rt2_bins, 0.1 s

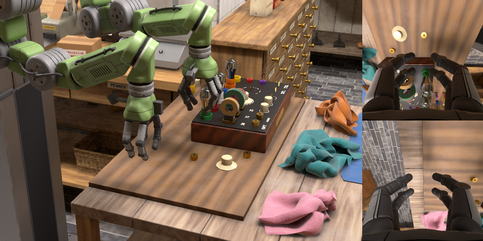R 472 -271 151, 0 0 -100, 0 100 0, 40, tips 18 -28 146, 18 28 146, -18 28 146, -18 -28 146. L 528 -12 173, 0 7 -100, -100 -1 0, 31, tips 19 24 147, 18 -23 147, -18 -24 146, -18 23 146. Base. Camera 1027 -1399 821, -34 84 -43, 93 37 0

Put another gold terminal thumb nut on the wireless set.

0 128 128 128 128 128 128 174 128 128 128 128 128 128 128 128 128 128 128 128 127 123 109 129 129 128 191 128 128 128 128 128 128 128 128 128 128 128 128 128 128 128
